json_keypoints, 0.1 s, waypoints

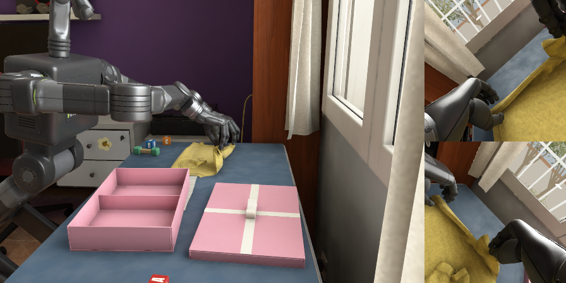R 536 128 95, 17 3 -99, 93 34 17, 0, tips 15 41 124, 21 50 126, 4 49 126, -12 47 121, -27 49 109. L 531 333 45, 29 -2 -96, -95 7 -29, 28, tips 15 -25 125, 21 -68 125, 4 -68 125, -13 -69 122, -28 -71 109. Base. Camera 785 -1106 469, -21 94 -28, 98 21 -1
{"right": {"points": [516.1, 125.0, 213.7, 526.9, 125.1, 93.8, 545.5, 131.8, 97.1], "thumb": [14.9, 40.6, 124.5], "index": [21.4, 50.4, 125.7], "middle": [3.5, 49.1, 126.4], "ring": [-12.4, 46.8, 121.2], "little": [-27.2, 48.6, 109.2]}, "left": {"points": [496.3, 335.6, 160.1, 508.6, 334.6, 38.4, 554.1, 331.4, 52.3], "thumb": [15.2, -25.1, 124.6], "index": [20.5, -67.7, 125.1], "middle": [4.1, -68.0, 125.3], "ring": [-12.5, -69.3, 121.8], "little": [-27.9, -70.6, 109.0]}, "base": [0.0, 0.0, 0.000]}

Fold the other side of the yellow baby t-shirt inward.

{"right": {"points": [515.9, 125.4, 213.7, 526.9, 125.1, 93.8, 545.4, 131.9, 97.1], "thumb": [20.6, 82.1, 99.5], "index": [18.5, 26.1, 112.9], "middle": [5.6, 35.9, 118.3], "ring": [-12.4, 47.1, 121.6], "little": [-27.1, 49.3, 109.1]}, "left": {"points": [497.9, 335.0, 155.7, 508.6, 334.6, 33.9, 554.0, 331.2, 47.1], "thumb": [15.3, -24.9, 124.6], "index": [20.5, -67.9, 125.1], "middle": [4.1, -67.8, 125.0], "ring": [-12.5, -69.2, 121.9], "little": [-27.9, -70.5, 109.0]}, "base": [0.3, -0.2, 0.000]}
